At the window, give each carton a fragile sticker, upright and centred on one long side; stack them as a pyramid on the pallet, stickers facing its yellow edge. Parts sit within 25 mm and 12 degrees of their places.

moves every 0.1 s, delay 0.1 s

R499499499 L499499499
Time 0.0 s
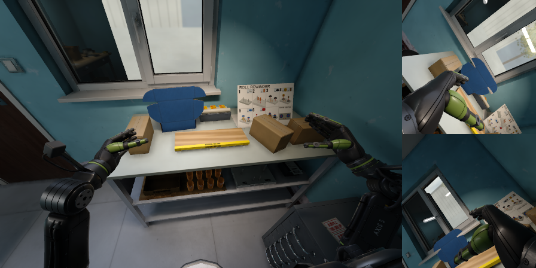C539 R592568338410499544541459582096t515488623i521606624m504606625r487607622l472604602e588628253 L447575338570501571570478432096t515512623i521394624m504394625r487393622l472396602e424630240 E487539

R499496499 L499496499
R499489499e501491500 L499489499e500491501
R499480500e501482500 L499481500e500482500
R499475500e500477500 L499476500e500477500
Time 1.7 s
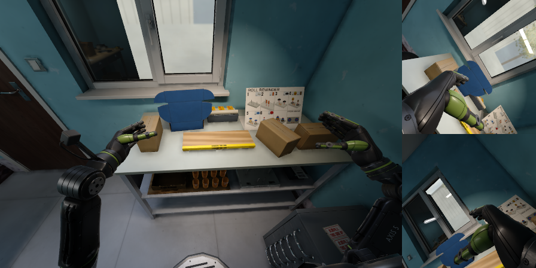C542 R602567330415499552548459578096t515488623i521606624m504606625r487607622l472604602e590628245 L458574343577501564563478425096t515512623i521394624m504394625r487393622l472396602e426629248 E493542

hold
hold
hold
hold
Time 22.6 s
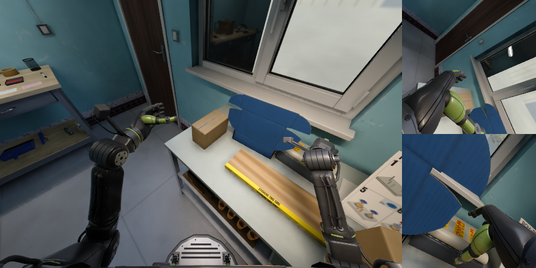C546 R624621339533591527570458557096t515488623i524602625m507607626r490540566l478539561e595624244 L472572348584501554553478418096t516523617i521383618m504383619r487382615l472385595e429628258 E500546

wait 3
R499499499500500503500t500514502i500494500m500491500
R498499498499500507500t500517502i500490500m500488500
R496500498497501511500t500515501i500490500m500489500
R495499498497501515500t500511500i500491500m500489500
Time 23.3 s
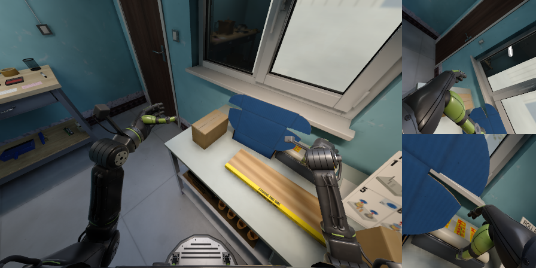C546 R624622339528592526572462558083t515499625i524596626m506599626r490540566l478539560e595624244 L472572348584501554553478418096t516523617i521383618m504383619r487382615l472385595e429628258 E500546

R497499499497501518500t500504500i500490500m500488500
R499498500497501519500t500506500i500499500m500499500
R504496502499501518500t501521498i500494500m500494499r500501498l501500498
R510493505502501518500t500503500i500499500m500497500r500501500l501500500
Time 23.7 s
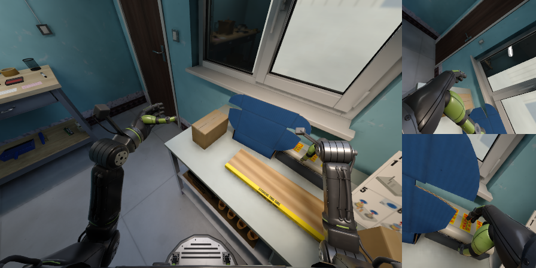C546 R622622339501598521581486558062t515510625i524587626m506588626r490540566l478539560e595622253 L473572348584501554553478418096t516523617i521383618m504383619r487382615l472385595e429628258 E500546

R520489512506501517500t501517497i499488499m500486498r500500498l500500498
R528486518509501515500t499491500i500499499m500498500r500500501l500500501
R529491525509501515500
R524499530506500516500i501504500
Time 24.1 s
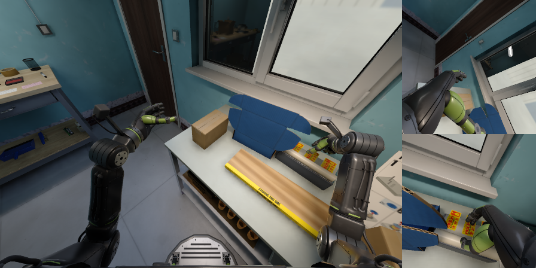C546 R631618345478593530583502556045t515519624i523580625m506579625r490540565l479539559e597618262 L472572348584501554553478418096t516523617i521383618m504383619r487382615l472385595e429628258 E500546

R514507531501499517500
R507512530498498517500
R502516527496497516500
R499516524495497515500
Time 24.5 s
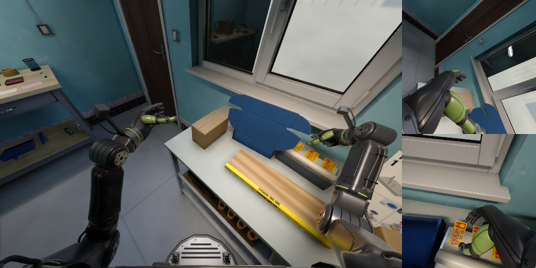C546 R636622358453583530578523558056t515512624i524582625m506582625r490540566l479539560e600609274 L472572348584501554553478418096t516523617i521383618m504383619r487382615l472385595e428628258 E500546

R498513518495498512500
R497509512496499508500
R498504505
hold
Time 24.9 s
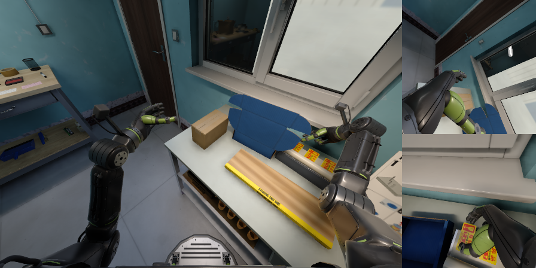C546 R635627365440576523571539559056t515511624i524582625m506582625r490540566l479539560e601602281 L472572348584501554553478418096t516523617i521383618m504383619r487382615l472385595e428628257 E500546

hold
hold
R499505500
R500512501
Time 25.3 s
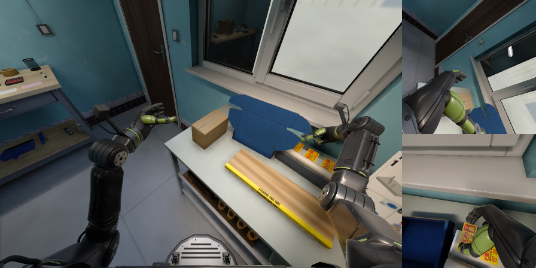C546 R635627366440576523571539558056t515511624i524582625m506582625r490540566l479539560e601602281 L472572348584501554553478418096t516523617i521383618m504383619r487382615l472385595e428628258 E500546

R501518501
R501520501
R501520500
R499517499
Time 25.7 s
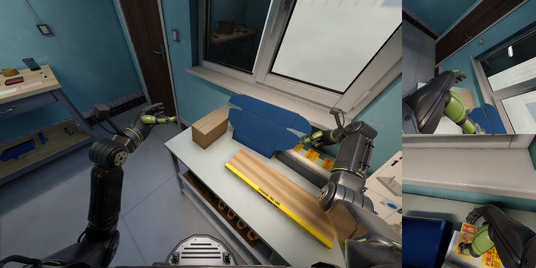C546 R635636367440576523571539558056t515511624i524582625m506582625r490540566l479539560e601602281 L472572348584501554553478418096t516523617i521383618m504383619r487382615l472385595e428628258 E500546

R496511496
R493506494
R492502493
R492500493
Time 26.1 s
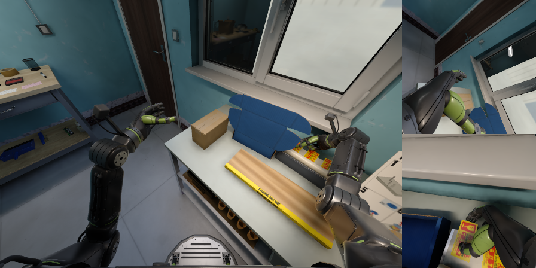C546 R634641365440576523571539558056t515511624i524582625m506582625r490540566l479539560e599605280 L472572348584501554553478418096t516523617i521383618m504383619r487382615l472385595e428628258 E500546

hold
R497498498
hold
hold
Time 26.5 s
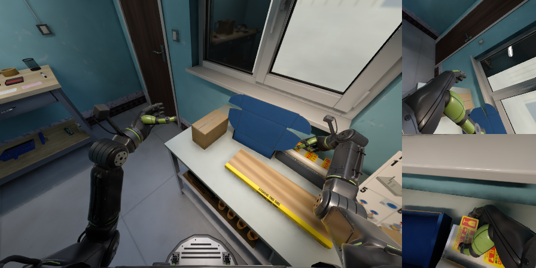C546 R632641364440577523571539558056t515511624i524582625m506582625r490540566l479539560e598607278 L472572348584501554553478418096t516523617i521383618m504383619r487382615l472385595e428628258 E500546

R500498500t500506500i500495500m500495500
R500497500501500500500
R500495500501500499500i500495500m500495500
R500495500501500498500t500504500i500495500m500495500
